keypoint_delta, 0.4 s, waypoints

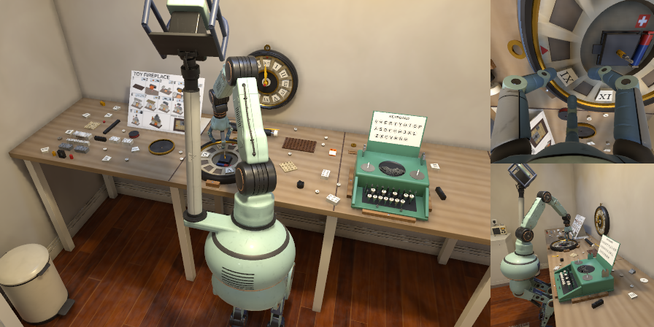R -132 1010 1519, -1 100 6, -72 3 -69, 56, tips 0 -36 147, 31 18 146, -31 18 146. Base. Camera 1858, -1 60 80, 100 2 0

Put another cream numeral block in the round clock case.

R499465505499502484506497490t500500500i500500500m500500500
